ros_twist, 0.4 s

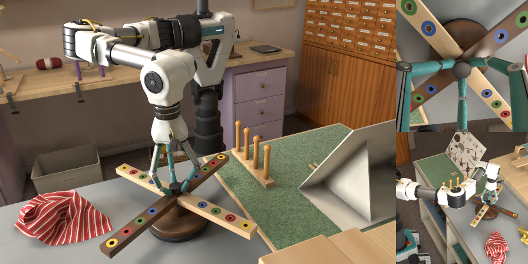R 636 -339 107, 0 0 -100, -61 -79 0, 26, tips 0 -19 198, 17 10 199, -17 10 198. Base. Camera 1261 -475 588, -85 28 -46, 34 94 -6

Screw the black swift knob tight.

twist: {linear: {x: 0.000, y: 0.000, z: 0.000}, angular: {x: 0.00, y: 0.01, z: 0.54}}
gripper: {position: 0.030}
thumb: {thumb_x: 0.000, thumb_y: -0.044, thumb_z: 0.013}
index: {index_x: 0.056, index_y: 0.034, index_z: 0.021}
middle: {middle_x: -0.052, middle_y: 0.041, middle_z: 0.022}
cmd_vel: {linear: {x: 0.000, y: 0.000}, angular: {z: 0.000}}
